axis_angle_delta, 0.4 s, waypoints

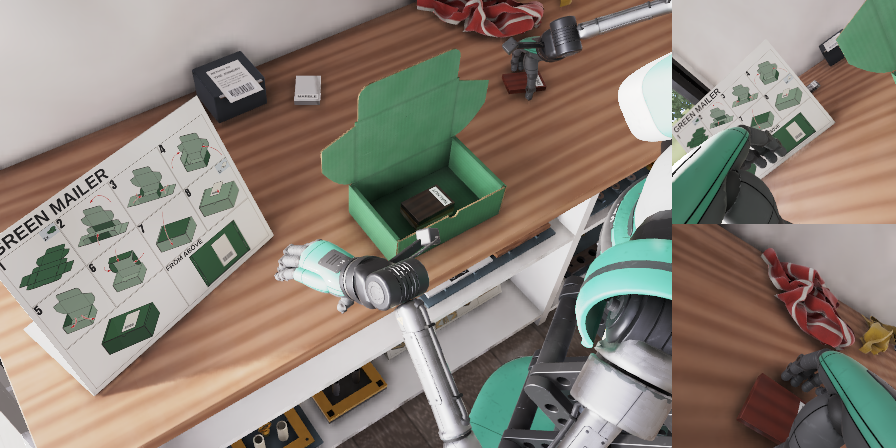R 386 -525 864, 1 -1 -100, 57 -82 1, 81, tips 15 -1 124, 21 94 125, 4 95 125, -13 95 121, -27 92 108. L 484 248 1008, 24 -5 -97, -94 25 -24, 79, tips 15 0 124, 21 -94 125, 4 -94 125, -12 -95 122, -28 -96 107. Base. Camera 177 779 1924, 29 -55 -78, -89 -46 -1

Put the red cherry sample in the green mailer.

right position: -0.1 0.0 -0.3; rotation: -0.29 0.95 -0.10 0.1; gripper: 6.8; thumb: 0.0 0.8 0.0; index: 0.0 -0.8 0.0; middle: -0.1 -0.9 0.0; ring: 0.0 -0.9 0.0; little: -0.1 -1.0 0.1
left position: 0.0 0.0 0.0; gripper: 8.0; thumb: 0.0 0.0 0.0; index: 0.0 0.0 0.0; middle: 0.0 0.0 0.0; ring: 0.0 0.0 0.0; little: 0.0 0.0 0.0
base: 0.0 0.0 0.0
